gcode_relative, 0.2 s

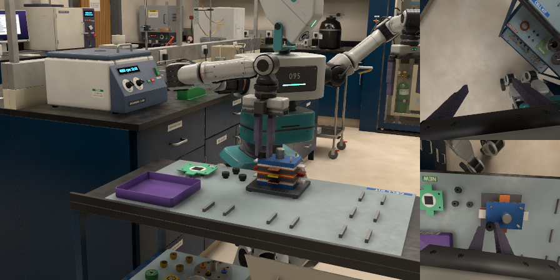R 478 -308 126, 0 0 -100, 81 58 0, 24. L 336 355 256, 0 0 -100, 0 -100 0, 128. Base. Camera 1742 -1033 521, -89 39 -24, 40 92 1

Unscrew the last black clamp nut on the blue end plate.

T1 G91 G1 X0.0 Y0.0 Z0.3 A0.0 B0.0 C25.7 S14.2
